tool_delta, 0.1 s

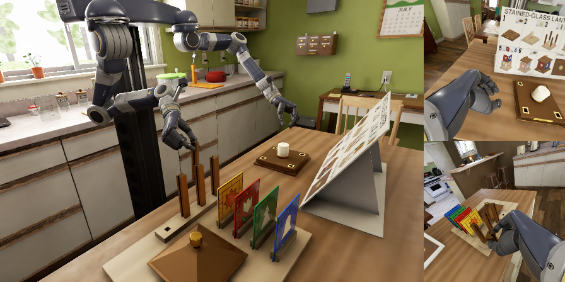R -70 284 644, 68 64 -35, -46 0 -89, 4, tips 14 32 124, 17 58 126, 6 44 68, -9 40 60, -19 36 58. L 314 341 974, -19 73 -65, -96 0 28, 16, tips 15 -31 124, 21 -62 126, 4 -62 125, -12 -63 122, -28 -65 109. Base. Camera 439, -2 39 92, 100 5 0

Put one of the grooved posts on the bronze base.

R505455507515500488496t504528489i504472486m500500500r500500499l500501500 L500500500500500500499t500500500i500500500m500500500r500500500 B500500500
